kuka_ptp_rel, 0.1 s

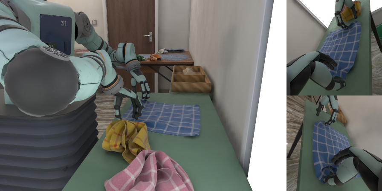R joints 66 51 -79 138 53 -82 87, 338 -42 30, 0 0 -100, 72 70 0, 41, tips 13 12 104, 18 66 106, 3 67 105. L joints 16 59 -27 144 65 -82 48, 341 173 32, 0 -1 -100, -77 64 -1, 41, tips 13 -12 104, 18 -66 105, 3 -66 105. Torso joints 225. Base. Camera 489 -668 297, -15 95 -29, 99 15 -1

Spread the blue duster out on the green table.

R: PTP_REL {A1 0.32, A2 -0.23, A3 0.68, A4 -0.27, A5 1.11, A6 -2.47, A7 3.30}
R: GRIP(43.2)
R: SET_index({index_x 0.0, index_y 1.4, index_z 0.0})
R: SET_middle({middle_x 0.0, middle_y 1.1, middle_z -0.5})
L: PTP_REL {A1 1.45, A2 -0.80, A3 -0.23, A4 -0.38, A5 -0.23, A6 -2.34, A7 3.71}
L: GRIP(43.1)
